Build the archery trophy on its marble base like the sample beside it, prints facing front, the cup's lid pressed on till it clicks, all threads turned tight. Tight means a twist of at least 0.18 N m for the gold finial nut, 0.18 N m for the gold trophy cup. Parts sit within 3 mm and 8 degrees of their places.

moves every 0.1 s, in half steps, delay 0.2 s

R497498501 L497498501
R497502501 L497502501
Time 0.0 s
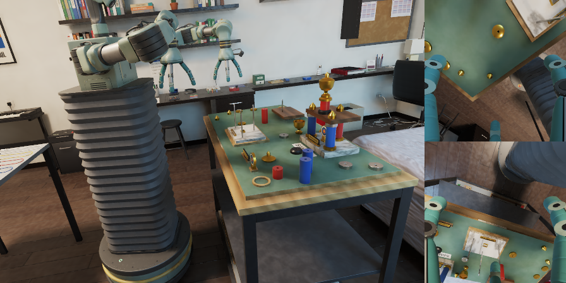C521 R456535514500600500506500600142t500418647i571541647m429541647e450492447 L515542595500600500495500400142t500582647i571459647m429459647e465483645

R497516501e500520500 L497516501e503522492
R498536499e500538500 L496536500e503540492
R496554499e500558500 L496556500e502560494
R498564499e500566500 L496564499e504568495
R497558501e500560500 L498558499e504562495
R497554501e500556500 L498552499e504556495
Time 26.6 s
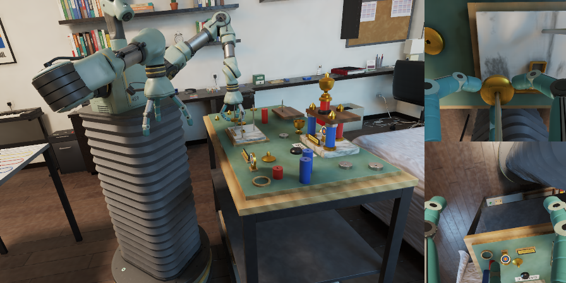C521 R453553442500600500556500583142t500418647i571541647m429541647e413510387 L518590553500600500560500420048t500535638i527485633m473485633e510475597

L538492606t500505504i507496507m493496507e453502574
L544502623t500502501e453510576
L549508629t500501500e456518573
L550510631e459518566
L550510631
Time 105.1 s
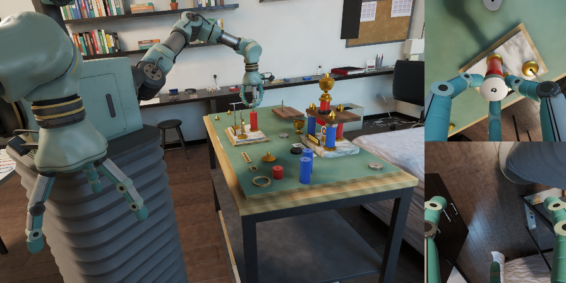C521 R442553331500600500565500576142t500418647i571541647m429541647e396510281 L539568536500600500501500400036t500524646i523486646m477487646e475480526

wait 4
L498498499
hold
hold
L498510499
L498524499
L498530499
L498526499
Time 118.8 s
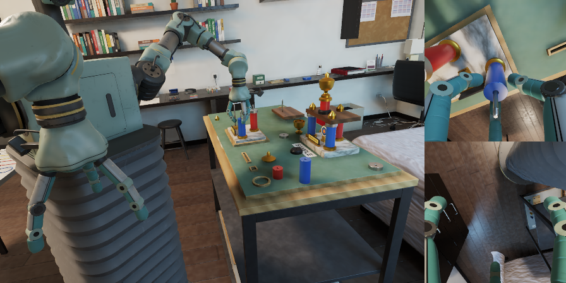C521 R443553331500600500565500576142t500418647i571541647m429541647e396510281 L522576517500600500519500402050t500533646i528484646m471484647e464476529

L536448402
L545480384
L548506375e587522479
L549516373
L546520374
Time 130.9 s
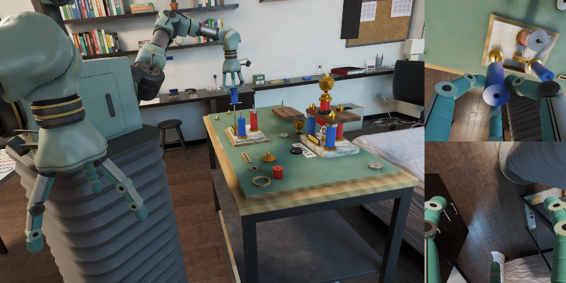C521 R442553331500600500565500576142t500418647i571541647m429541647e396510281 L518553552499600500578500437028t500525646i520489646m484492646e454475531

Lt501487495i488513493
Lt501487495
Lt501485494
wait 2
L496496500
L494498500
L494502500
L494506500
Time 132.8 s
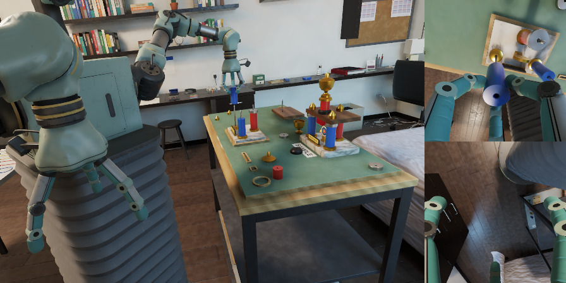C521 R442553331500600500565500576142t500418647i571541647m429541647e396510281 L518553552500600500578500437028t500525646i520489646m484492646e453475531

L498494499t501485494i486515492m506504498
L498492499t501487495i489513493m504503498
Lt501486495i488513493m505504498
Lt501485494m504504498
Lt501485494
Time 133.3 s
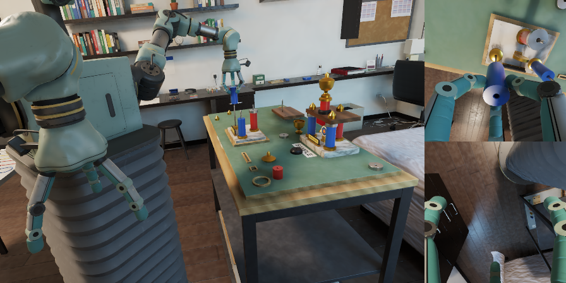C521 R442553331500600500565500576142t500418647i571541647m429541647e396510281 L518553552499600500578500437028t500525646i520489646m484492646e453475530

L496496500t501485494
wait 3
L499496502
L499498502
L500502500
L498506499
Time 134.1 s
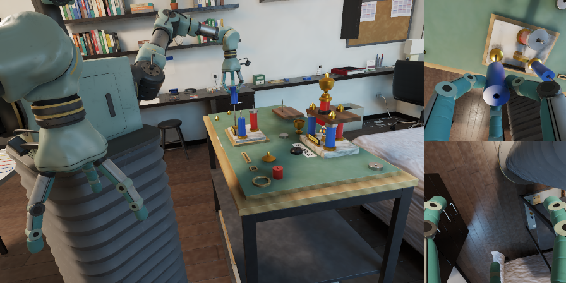C521 R442553331500600500565500576142t500418647i571541647m429541647e396510281 L518553552500600500578500437028t500525646i520489646m484492646e454475530

L496508499
L496506500
Lt501485494i487514492m506505497
L497498501t501483492i484516490m509506495
Lt501483493
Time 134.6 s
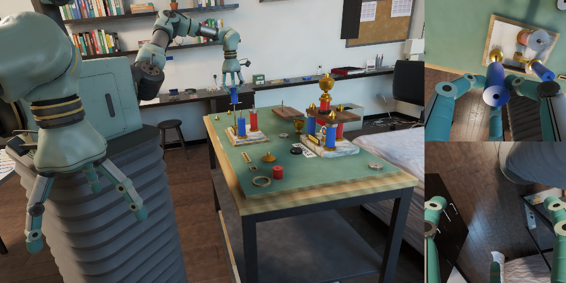C521 R442553331500600500565500576142t500418647i571541647m429541647e396510281 L518553552500600500578500437028t500525646i520489646m484492646e454475531

Lt501483493
Lt501484493i485516491
hold
hold
L496494499t501483492i484517489
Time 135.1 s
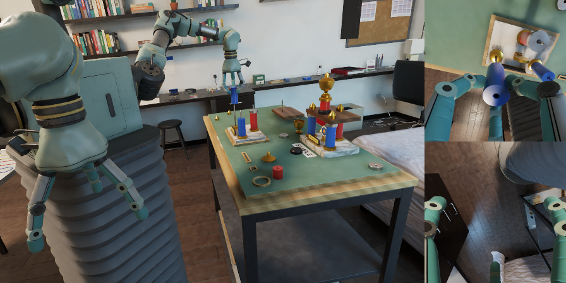C521 R442553331500600500565500576142t500418647i571541647m429541647e396510281 L518553552500600500578500437028t500525646i520489646m484492646e454475531

L496492499t501487495i488513493m503503498
Lt501487495i489513493
Lt501487495i488513493
Lt501485494m504504498
hold
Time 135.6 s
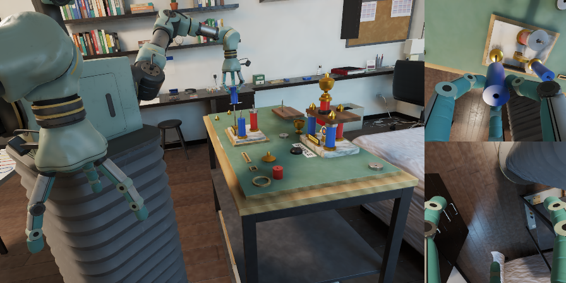C521 R442553331500600500565500576142t500418647i571541647m429541647e396510281 L518553552499600500578500437028t500525646i520489646m483491646e454475530

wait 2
L497496497
L497498497
L497502497
L496506499
L496508499
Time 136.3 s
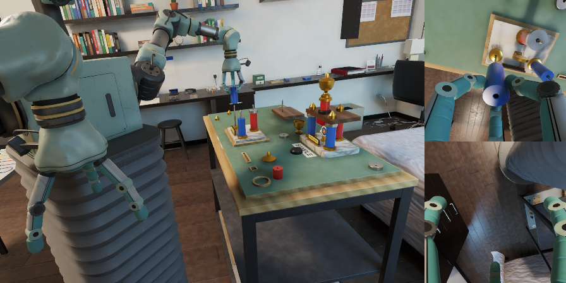C521 R442553331500600500565500576142t500418647i571541647m429541647e396510281 L518553552499600500578500437028t500524646i520489646m483491646e454475530

L496506499
Lt501485494i487515492m507504498
L497498501t501484493i485516490m509506496
Lt501483493i484517490m510506496
Lt501484493
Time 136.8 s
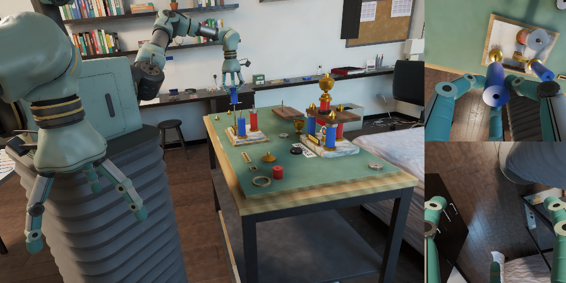C521 R442554331500600500565500576142t500418647i571541647m429541647e396510281 L518553551500600500578500437028t500524646i520489646m484492646e453475531

Lt501484493i485516490m509506496
Lt501484493
hold
Lt501483492i484517489m509506495
L497496501
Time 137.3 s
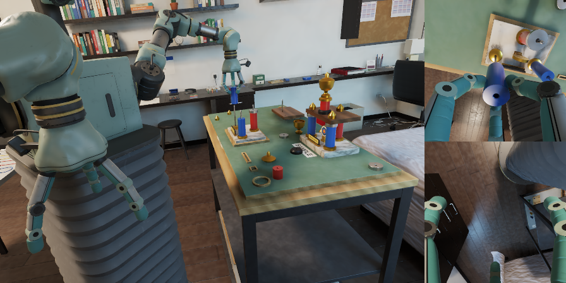C521 R442553331500600500565500576142t500418647i571541647m429541647e396510281 L518553552500600500578500437028t500525646i520489646m484492646e454475530

L498492499
Lt501485494i487515492m506504497
Lt501488495i489512493m504503498
Lt501488495
Lt501487495i488513493
L496496500t501485494
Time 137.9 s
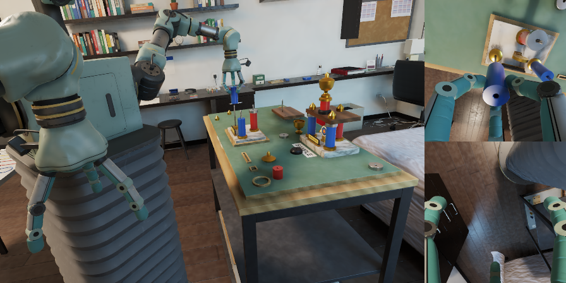C521 R442553331500600500565500576142t500418647i571541647m429541647e396510281 L518553552499600500578500437028t500525646i520489646m484491646e454474530

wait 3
L497498501
L497502501
L497506501
L497508501
L496506499t501486495
L496506499t501485494i486515491m506505497
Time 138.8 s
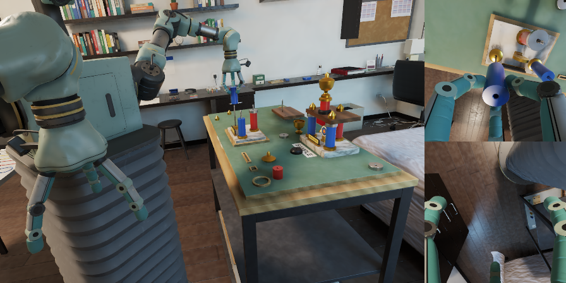C521 R442553331500600500565500576142t500418647i571541647m429541647e396510281 L518553552500600500578500437028t500524646i520489646m484491646e454475531

L497498501t501484493i484516490m508506496
L497498501t501484493m509506496
Lt501484493
Lt501484493
Lt501484493i485516490
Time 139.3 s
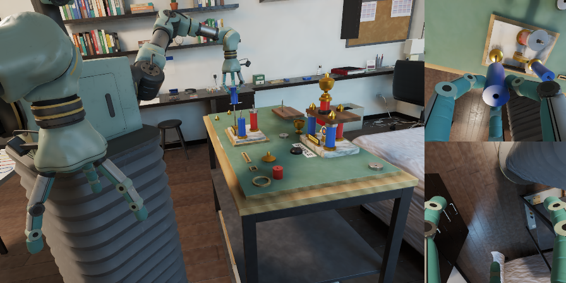C521 R442553331500600500565500576142t500418647i571541647m429541647e396510281 L518553552500600500578500437028t500524646i520489646m484492646e454475531

hold
hold
L496496500
L496492499t501483493i484517490
hold
Lt501488495i489513493m504503498
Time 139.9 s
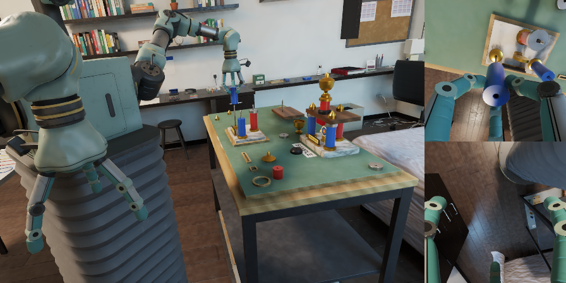C521 R442553331500600500565500576142t500418647i571541647m429541647e396510281 L518553552499600500578500437028t500524646i520489646m484492646e454475530

Lt501488495
Lt501487495i488513493
L497496501t501486494
hold
hold
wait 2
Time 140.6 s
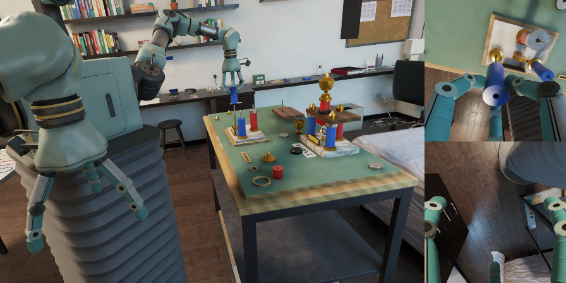C521 R442553331500600500565500576142t500418647i571541647m429541647e396510281 L518553552500600500578500437028t500524646i520489646m484491646e454474530

L497498501
L499502502
L499506502
L498508499
L496506499
Lt501485494i486515491m506504497
L497498501t501484493i484516490m508506496
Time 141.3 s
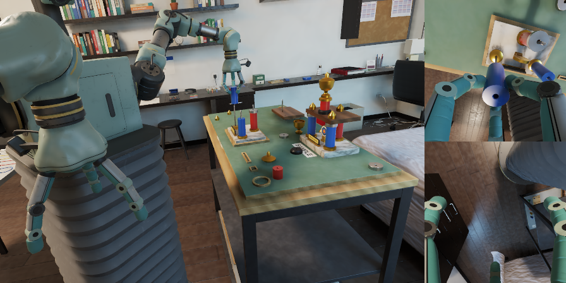C521 R442553331500600500565500576142t500418647i571541647m429541647e396510281 L518553552500600500578500437028t500524646i520489646m484491646e454475531

Lm509506496
Lt501484494i485516491
L496498499t501484494
hold
Lt501484493i484517490
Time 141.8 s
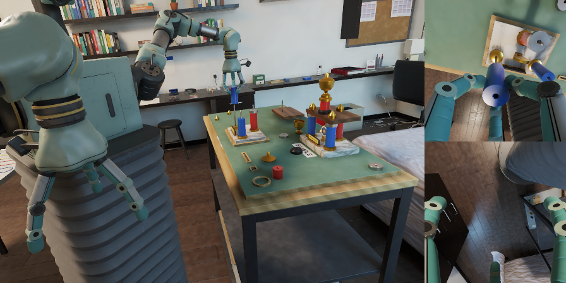C521 R443553331500600500565500576142t500418647i571541647m429541647e396510281 L518553552500600500578500437028t500524646i520489646m484492646e454475530

hold
L496496500
L498492499t501483493
hold
Lt501488495i488513493m504503498
Lt501488495
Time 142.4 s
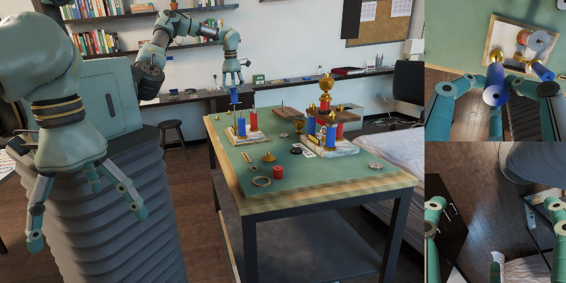C521 R442553331500600500565500576142t500418647i571541647m429541647e396510281 L518553552499600500578500437028t500524646i520489646m484492646e454475530

L496496500t501487495
Lt501486494
hold
L496496499
L493496495
L493498495
L492502497
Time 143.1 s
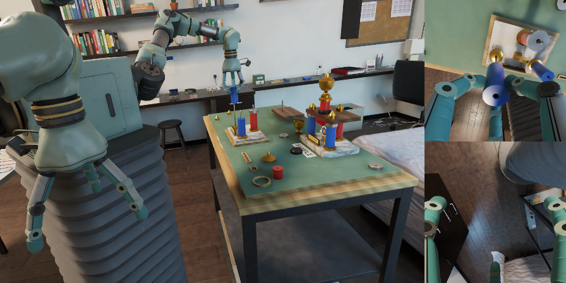C521 R442553331500600500565500576142t500418647i571541647m429541647e396510281 L518553552499600500578500437028t500524646i520489646m484491646e454474530

L496506499
L498508499
L498506499
hold
hold
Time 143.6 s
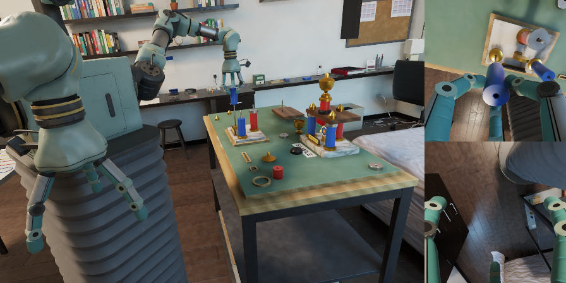C521 R442553331500600500565500576142t500418647i571541647m429541647e396510281 L518554552499600500577500437028t500524646i520489646m484491646e454475531

hold
L496526500
L496556500
L496582499
L497588501501500498500
L497584501
